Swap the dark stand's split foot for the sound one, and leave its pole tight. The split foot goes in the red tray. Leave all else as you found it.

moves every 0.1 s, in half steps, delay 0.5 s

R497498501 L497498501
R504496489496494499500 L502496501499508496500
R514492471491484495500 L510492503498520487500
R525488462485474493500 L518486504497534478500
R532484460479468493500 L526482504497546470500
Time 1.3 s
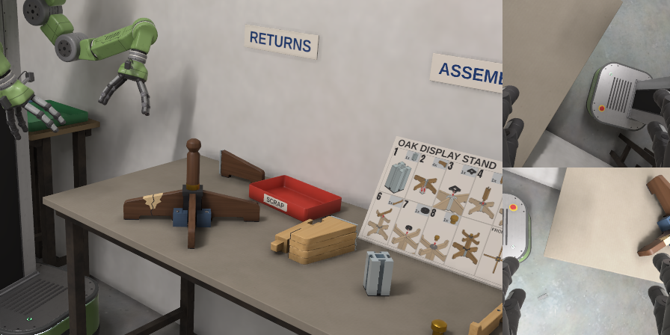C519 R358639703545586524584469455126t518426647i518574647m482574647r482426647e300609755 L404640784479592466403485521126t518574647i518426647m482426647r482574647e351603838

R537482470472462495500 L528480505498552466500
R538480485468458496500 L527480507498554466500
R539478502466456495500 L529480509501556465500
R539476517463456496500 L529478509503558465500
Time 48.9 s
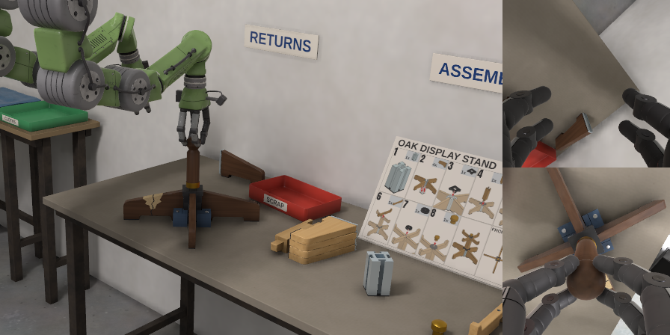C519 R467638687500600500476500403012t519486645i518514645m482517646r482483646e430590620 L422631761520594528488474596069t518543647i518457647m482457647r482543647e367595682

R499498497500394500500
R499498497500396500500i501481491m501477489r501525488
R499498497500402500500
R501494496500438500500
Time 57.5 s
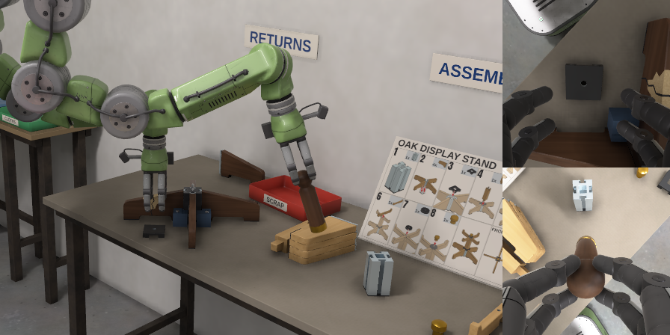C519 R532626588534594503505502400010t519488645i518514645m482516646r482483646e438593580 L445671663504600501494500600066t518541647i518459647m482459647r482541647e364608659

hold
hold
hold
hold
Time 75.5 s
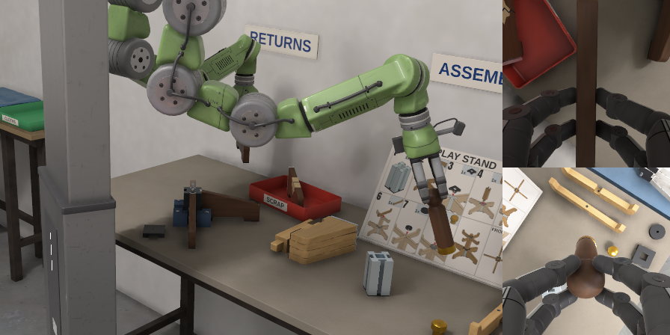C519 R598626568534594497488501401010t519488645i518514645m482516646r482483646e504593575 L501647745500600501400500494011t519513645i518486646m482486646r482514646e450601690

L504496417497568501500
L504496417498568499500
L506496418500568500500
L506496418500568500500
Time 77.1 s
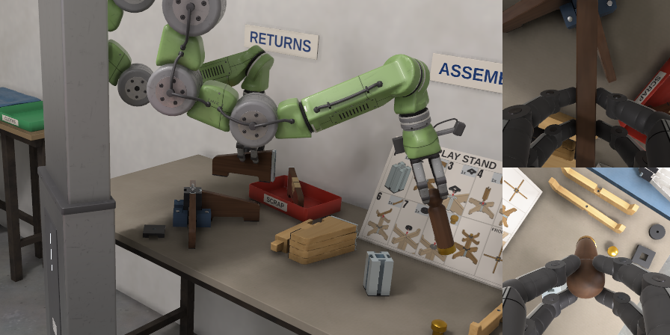C519 R598626568534594497488502401010t519488645i518514645m482516646r482483646e504593575 L507645676500600501533499594011t519513645i518486646m482487646r482514646e431597667

B489500515
B477501531
B465501546
B456501557
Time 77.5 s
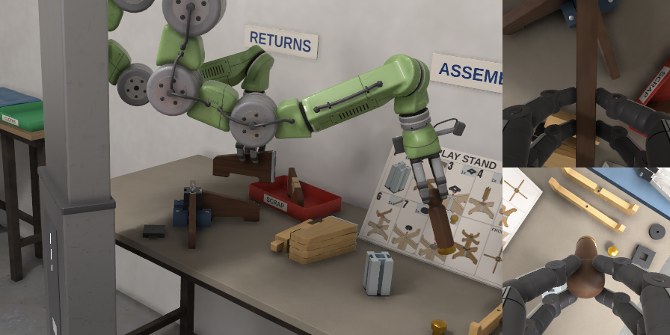C519 R598626568534594497488502401010t519488645i518514645m482516646r482483646e504593575 L507645675500600500535500594011t519513645i518486646m482487646r482514646e431597667

B450500565
B447500569
B448500568
B452500563
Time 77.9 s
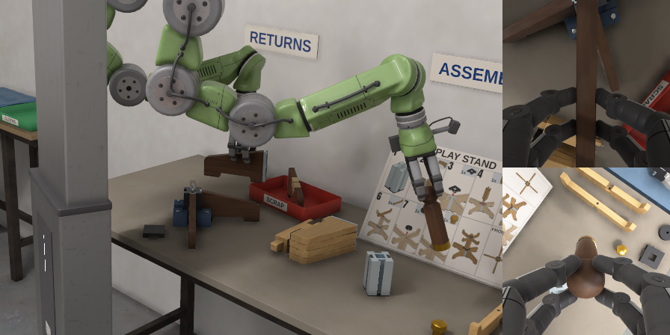C519 R596627576534594500495502400010t519488645i518514645m482516646r482483646e501593576 L498645677499600500529500596011t519513645i518486646m482487646r482514646e424597665

B460499554
B469500542
Li500535478m500535479r500466480 B480500527
B492500511
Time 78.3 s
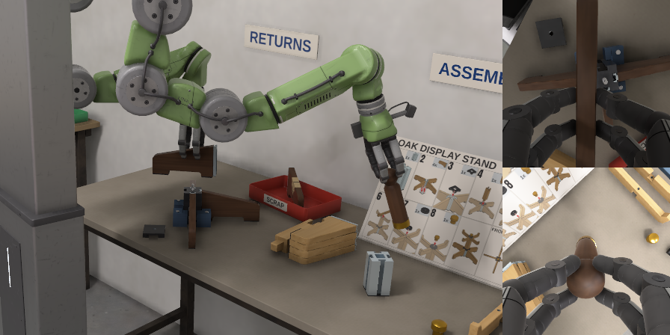C519 R576625601534594507517501401010t519488645i518514645m482516646r482483646e485593581 L458645678500600500507500600011t519513645i518486646m482487646r482514646e389597648

hold
hold
hold
hold
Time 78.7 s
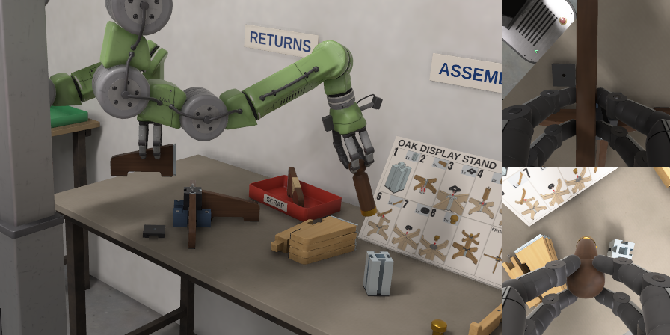C519 R565625612533594512529502404010t519488645i518514645m482516646r482483646e477593582 L438644674500600500494500600011t519513645i518486646m482487646r482514646e374597637

hold
hold
hold
hold
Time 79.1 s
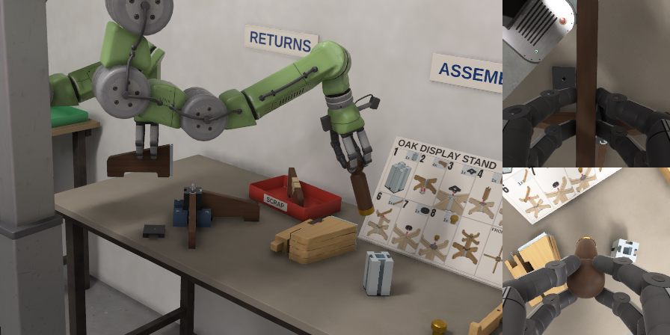C519 R565626614532594512530501405010t519488645i518514645m482516646r482483646e476593582 L438645675500600500493500600011t519513645i518486646m482487646r482514646e372597635

hold
L511498518
L522498535
L533502548
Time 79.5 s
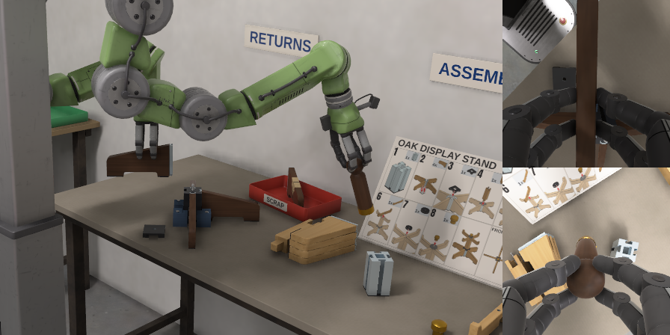C519 R564625613533594512530502405010t519488645i518514645m482516646r482483646e476593582 L437645674500600500493500600011t519513645i518486646m482487646r482514646e372597635

L535510554
L524526537
L508542513
L499546502
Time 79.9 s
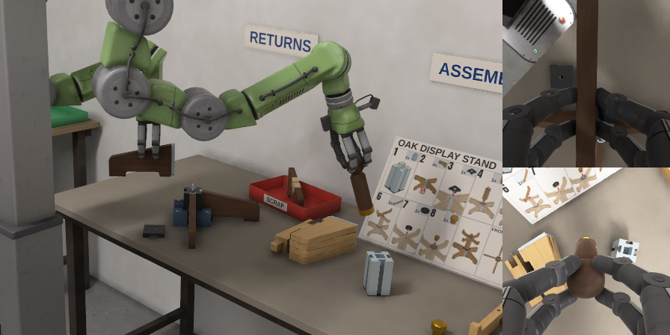C519 R565626614532594512530502405010t519488645i518514645m482516646r482483646e476593582 L439645677500600500493500600011t519513645i518486646m482487646r482514646e374597636

L496538499
L496520499
L496504499
hold
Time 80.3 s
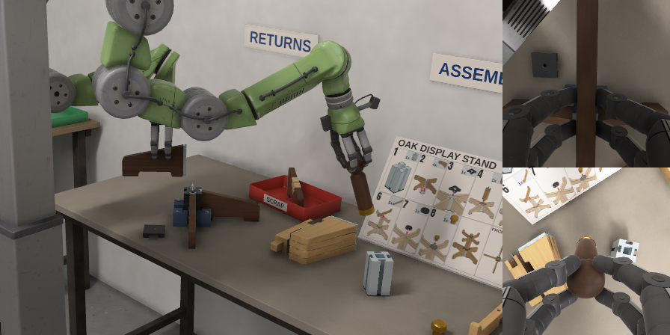C519 R565626614532594512530502405010t519488645i518514645m482516646r482483646e476593582 L446649686499600500493500600011t519513645i518486646m482487646r482514646e383598643

hold
L498498499
R496496499
hold
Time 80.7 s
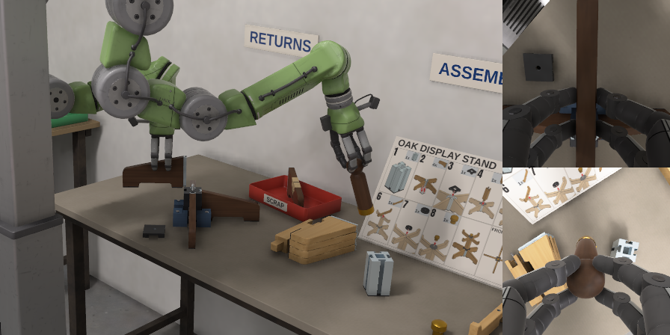C519 R565626613532594512530502405010t519488645i518514645m482516646r482483646e476593582 L446656686500600500493500600011t519513645i518486646m482487646r482514646e382602642

L496500499
hold
hold
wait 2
L499502497501500503500
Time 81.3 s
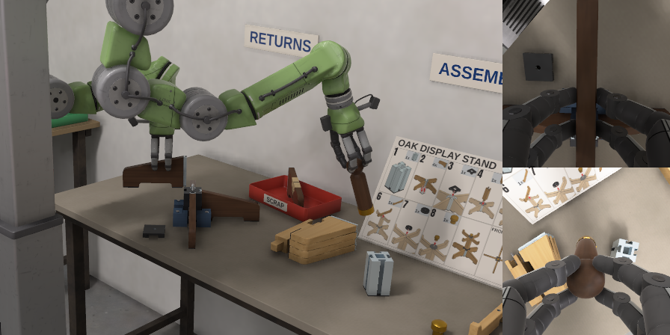C519 R565626614532594512530502405010t519488645i518514645m482516646r482483646e476593582 L446656686500600500493500600011t519513645i518486646m482487646r482514646e382602642

L499506497501502503500
L499508497
L498508499
L498506499
L496506499
L496508499
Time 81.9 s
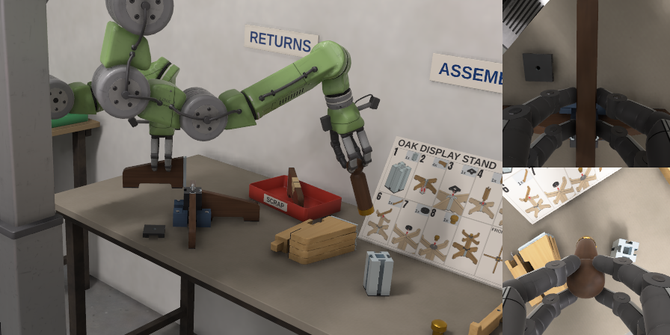C519 R565626614532594512530502405010t519488645i518514645m482516646r482483646e476593582 L446657685499600501494499600011t519513645i518486646m482487646r482514646e382602642

L498508499
L498508499
L496508499
L496508501
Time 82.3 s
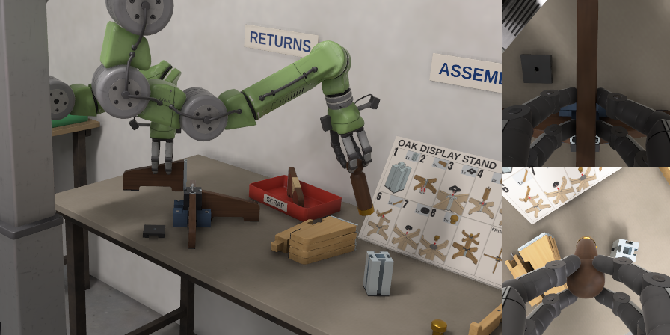C519 R565626614532594512530502405010t519488645i518514645m482516646r482483646e476593582 L446659685499600501494499600011t519513645i518486646m482487646r482514646e383602642

L496506501
hold
L498498499
hold
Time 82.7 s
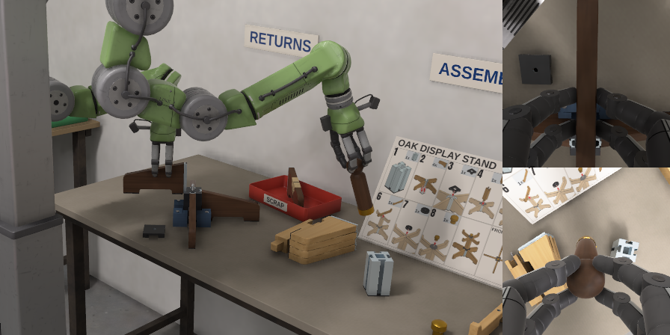C519 R565626613532594512530502405010t519488645i518514645m482516646r482483646e476593582 L446661685499600501494499600011t519513645i518486646m482487646r482514646e382603642

hold
L498516499
L498534499
L496542499
